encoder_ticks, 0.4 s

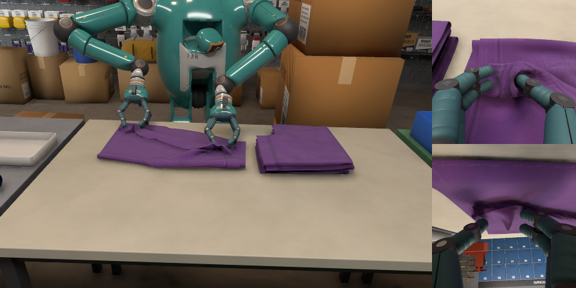R joints 51 75 -84 136 4 -75 17, 402 -289 35, 71 -12 -69, 17 99 1, 45, tips 0 -32 145, 12 31 146, -12 30 147. L joints 89 29 -108 90 -164 57 24, 594 9 40, 81 -15 -57, -18 -98 0, 33, tips 0 27 145, 12 -24 146, -12 -23 147. Torso joints 485. Base. Camera 1556 -178 533, -88 15 -46, 16 99 3
2625,2903,1097,3599,2091,1198,2240,45,0,-32,145,12,31,146,-12,30,147,3060,2374,824,3073,182,2699,2316,33,0,27,145,12,-24,146,-12,-23,147,485,0,0,2048

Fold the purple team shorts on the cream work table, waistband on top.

2627,2909,1099,3606,2100,1199,2238,45,0,-32,145,12,30,146,-12,30,146,3065,2379,825,3085,192,2705,2312,31,0,26,145,12,-23,147,-12,-22,146,485,0,0,2048
